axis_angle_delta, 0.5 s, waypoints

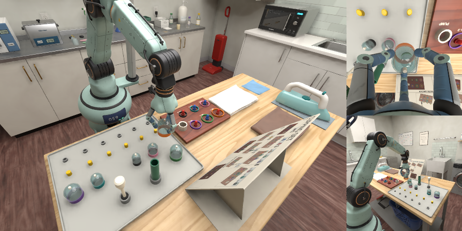R 485 67 138, -1 -1 -100, 50 87 -1, 51, tips 0 -32 146, 30 16 146, -30 17 146. Base. Camera 872 -198 588, -60 47 -65, 60 80 4

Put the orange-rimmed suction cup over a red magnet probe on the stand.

position: -0.6 19.6 0.0; rotation: 0.99 0.12 0.09 0.4; gripper: 3.6; thumb: 0.0 1.5 -0.5; index: -2.2 -1.1 -0.9; middle: 2.3 -1.2 -0.9
